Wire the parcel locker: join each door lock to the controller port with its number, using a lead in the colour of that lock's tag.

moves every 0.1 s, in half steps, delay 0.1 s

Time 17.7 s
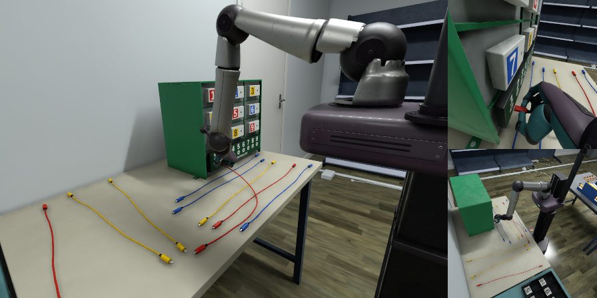C518 R492590472464586537568496574001t517535606i519557608m506545563r490543556l478542551e508463419

R495498504t504522487
R490498507i505479486r500500499
R486498509l500501500
R482496514i505479485
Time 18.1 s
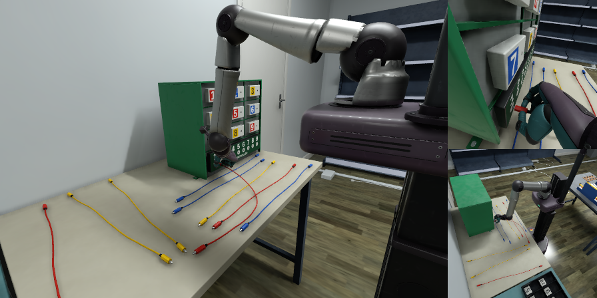C518 R492590472464586537567496574000t516535606i518557608m506545563r490543557l479541551e508463419

R479496515
R476494517
R476494517
hold
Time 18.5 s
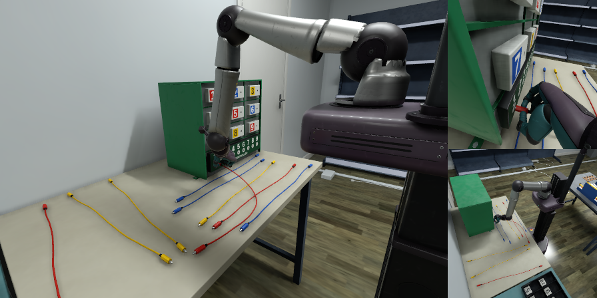C518 R491590472465586537568496573000t514536605i518557608m506545563r490543556l478542551e508463419

hold
hold
R490498507
R496498502
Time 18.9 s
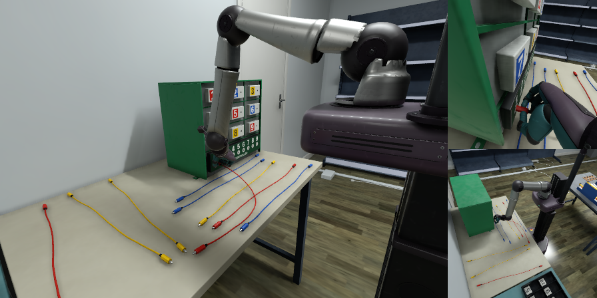C518 R490590473465586537568496573000t514536605i518557608m506545563r490543556l478542551e509463420

R503498500
R507498497
R507498497
R505498496
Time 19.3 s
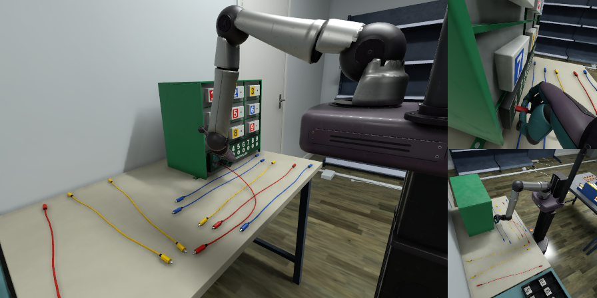C518 R491590473464586537568496574000t515536606i518557608m506545563r490543556l478542551e508463419

Rt504520487i504480486
Rt503516491i503484490m500501499r500501499l500500499
Rt502511494i502488493m500501498r500501498
Rt502510495i502489494m500501499r500501499
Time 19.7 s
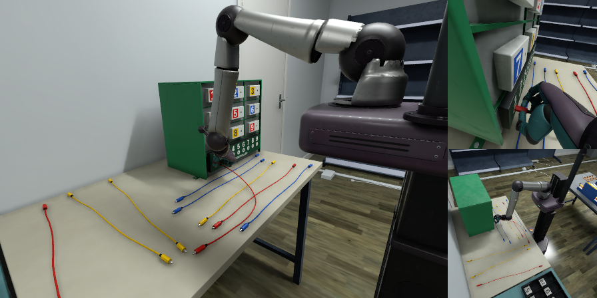C518 R491590473464586537567496574000t516535606i519557609m506545562r490543556l478542551e508463419

Rt500505497i499494496
Rt499500500i495498499m500499501r500499501l500500501
Rt500498500i497501499
Rt500496500i499504499
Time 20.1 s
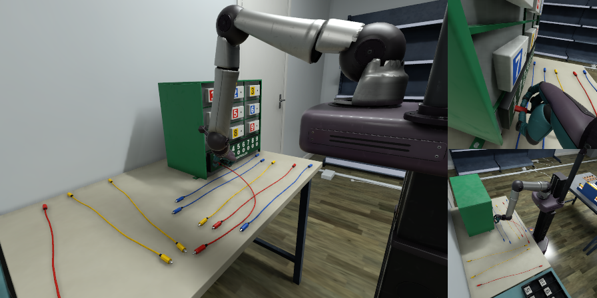C518 R491590472464586537568496574002t516534606i519557609m506545562r490543555l478542551e509463419

R503500500t500492500i498509499m500499503r500499502l501499502
Rt501492500i499509499m500499507r500497503l501499503
Rt501497500i499505499m500499509r500498506l501498505
Rt501501500r500499504l500499503
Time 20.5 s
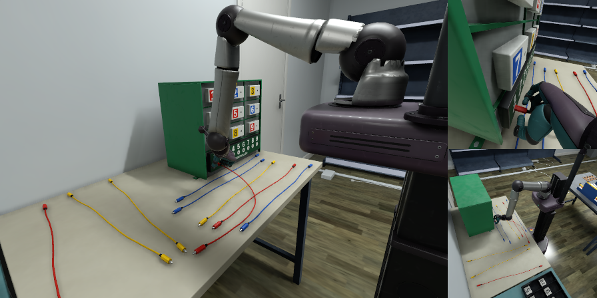C518 R491590472464586537567496574014t516526606i518566608m506544567r490541558l478541553e508463419

R507490497m500500505r500500503l501498503
R513476492i499499500r500500502l501499503
R523464485m500500502r500500502l501499503
R533460475r500500502
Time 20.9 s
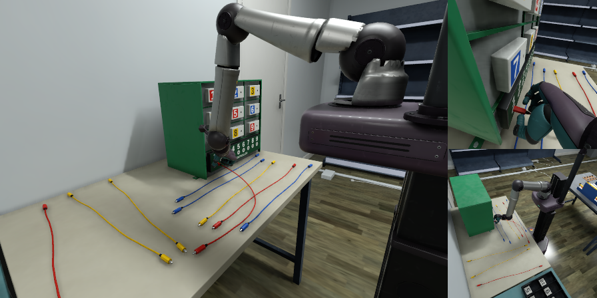C518 R492588472464586537567496574012t517528606i517566607m506543573r490540563l479539557e509462419

R551458460r500500502l500500502
R570456444r500500502
R583454422500492500500r500500502
R585452399500480500500
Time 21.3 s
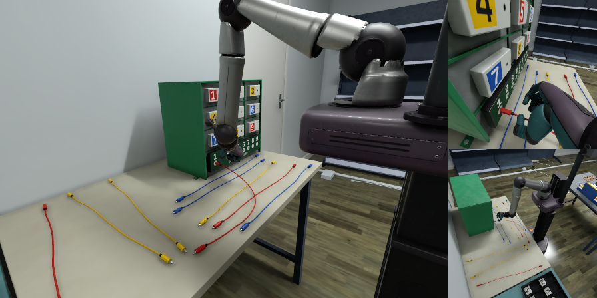C518 R500581465464586537567496574011t517528606i517566607m506543574r490540565l479539560e511454417

R559458387500460500500
R514470392497442500500
R472484406497430500500
R444494417497424500500
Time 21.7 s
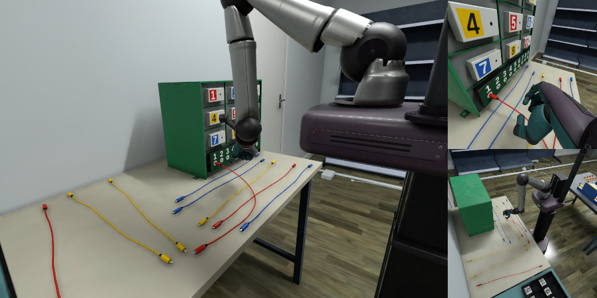C518 R507575448457586528549496587011t517528606i517566607m506543574r490540566l479539560e512447412

R432500424500422500500
R428502426500422500500
R425506429499420502500
R423510432499420502500
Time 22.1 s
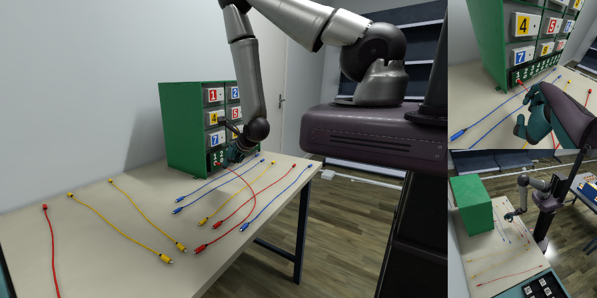C518 R496575434450586507508496600011t517528606i517566607m506543574r490540566l479539560e510447409

R420516437499420502500
R416520442499420502500
R414522445499422502500
R416524449500424500500
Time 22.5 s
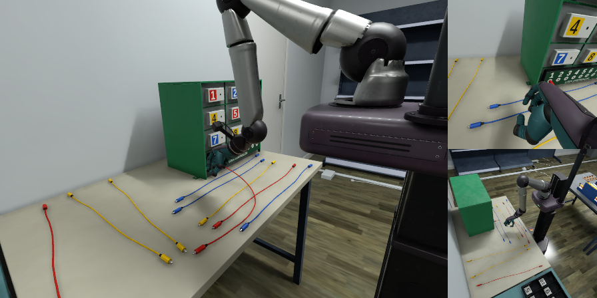C518 R482578423451586484464497593011t517528606i517566607m506543574r490540566l479539560e509449410

R422528451502428501500e496526516
R428536456502434501500e489534515
R440546464500448500500
R455558473500464500500
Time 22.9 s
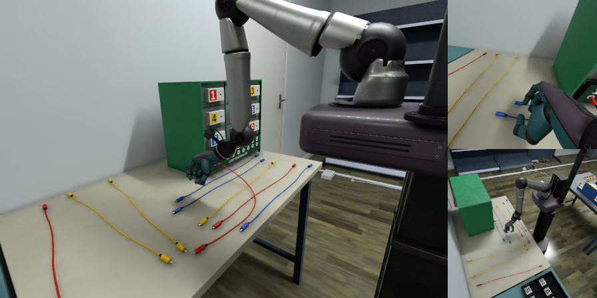C518 R469583414461586467431497572011t517528606i517566607m506543574r490540566l479539560e509453412

R471562482500480500500
R485554487
R494538491
R500520497
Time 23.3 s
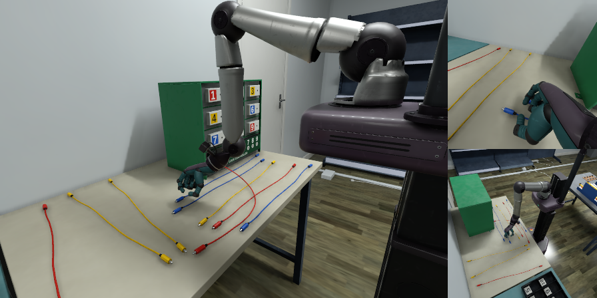C518 R464592411466586462423497563011t517528606i517566607m506543574r490540566l479539560e505462414

hold
R502502501
hold
hold
R490508493499498502500
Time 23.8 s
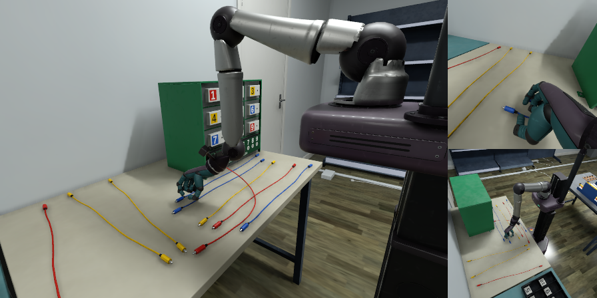C518 R464594411466586462423497563011t517528606i517566607m506543574r490540566l479539560e505465414

R481516486
R471526479
R466532478
R473536483
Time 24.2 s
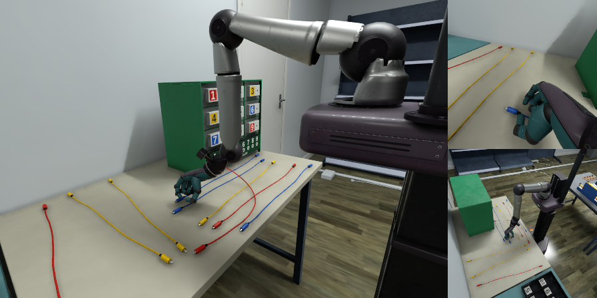C518 R462596409465586461422497563011t517528606i517566607m506543574r490540566l479539560e503467414

R482536487
R492530494
R500526497
R501520498
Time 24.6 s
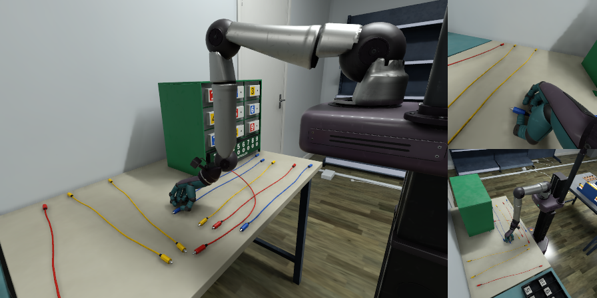C518 R458602407466586461422497563011t517528606i517566607m506543574r490540566l479539560e501473412

R503516500
hold
hold
Rt499504501i500495500
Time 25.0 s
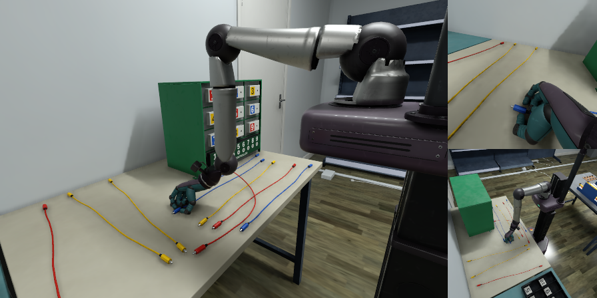C518 R458605406465585461422497563011t518529605i517566607m506543574r490540566l479539560e501476412

hold
hold
R503506500i501496500
Ri500496501
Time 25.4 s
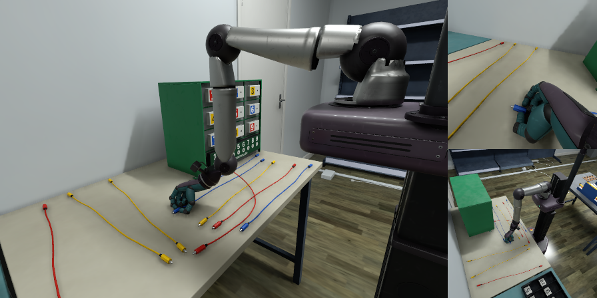C518 R457605407465585461422497563006t519532605i518562607m506543574r490540566l479539560e501476412

Rt498498501i500496501
Rt498497501i500496501
Ri501495500
R507506497500500500500i501495500
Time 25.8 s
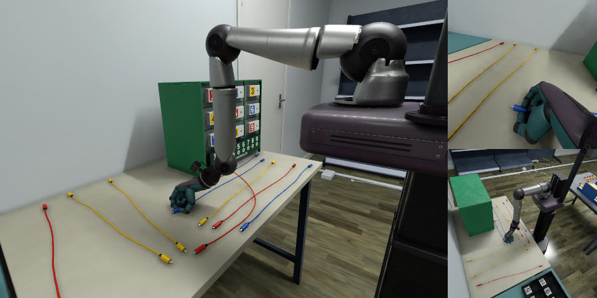C518 R457605407465585462422497563004t519531605i518558608m506543574r490540566l479539560e501476412

R507506497t499501500i500499499
Rt499506499i500496497m500500498r500500498l500500498
Rt499509498i501493496m500500497r500500497l501500497
Rt500509497i502492496m500500497
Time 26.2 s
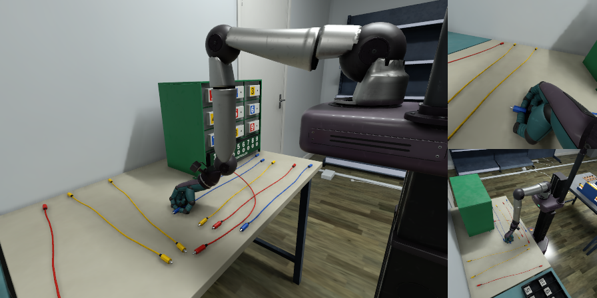C518 R457605407465585462422496563003t519532605i519556607m506543574r490540566l479539559e501476412

Ri502491496m500500497r500500497l501501497
Rt499508497m500500497r500500497
Rm500500497l500500498
Rm500500497r500500497l500500498
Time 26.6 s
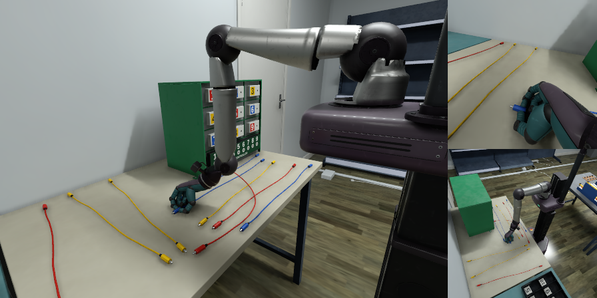C518 R458605407465585462422497563001t520534605i520556608m506543569r490540562l479540556e501476412

hold
Rm500500497r500501497l500501498
R501492498
R501478498e500482493
R503462500t499508496m500501498r499501498l500501498e503462490
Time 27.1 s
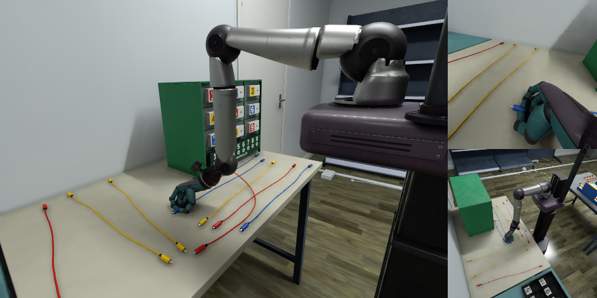C518 R458605407465585462422497563001t520534606i520556608m506543565r491541558l479540553e501476412

R503448500t500505497i500493496
R502428494t500502498i499495497
R496408485500502500500m500501499r500502499
R486388455500506500500
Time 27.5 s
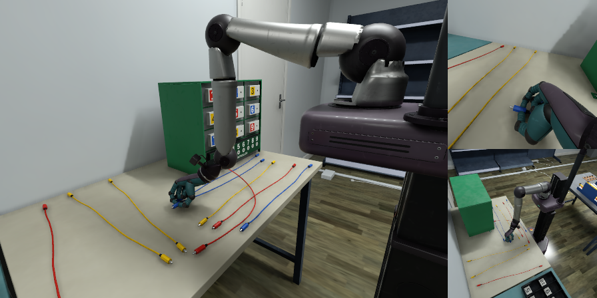C518 R457598406465586462422497563001t518534606i519556608m506544563r490542556l478541551e502469410

R473378424500510500500r500501500
R463374394500514500500
R458376381500516500500t500504498
R455376371500516500500t500503499i501495498e530392349
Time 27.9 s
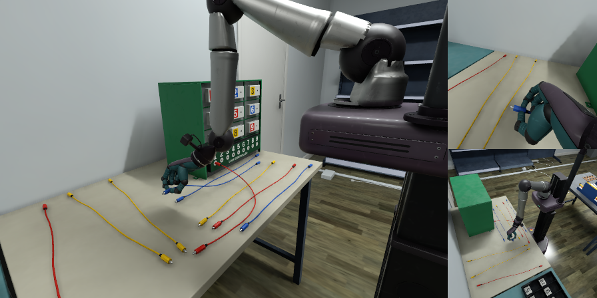C518 R453579397463586463425496567002t518534606i518556608m506545563r490543556l478541551e504451400

R453378370500518500500t500504498i501494497
R453376370500518500500t501503498i501495498
R453378370500518500500
R455380374500518500500
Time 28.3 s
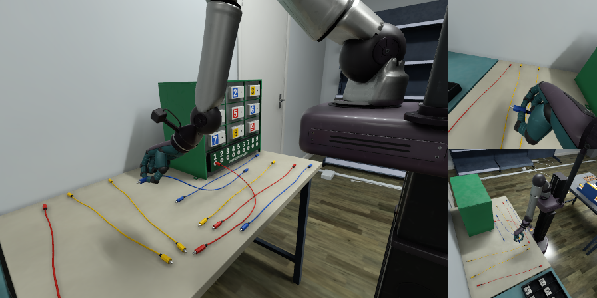C518 R445560377460586468432496573002t518534606i518556608m506545563r490543556l478541551e510433375

R459386379500516500500t500503498
R460394388499516502500t500504498
R464404395499514502500i501494497e573478395
R467410402498512503500t500503498i501495497e551480453
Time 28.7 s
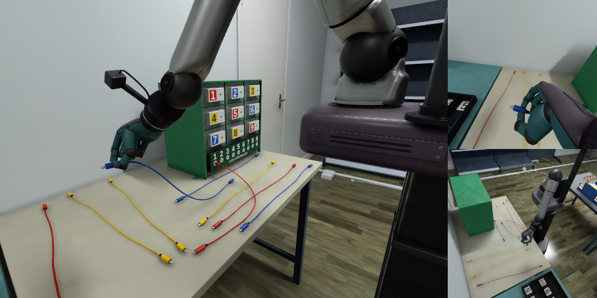C518 R437541357458586472439496579002t519534606i519557608m506545563r490543556l478541551e523424351

R465406398497514500500m500500501e528476505
R461396390498516499500e514480525
R459382386500520497500
R460372388500526497500
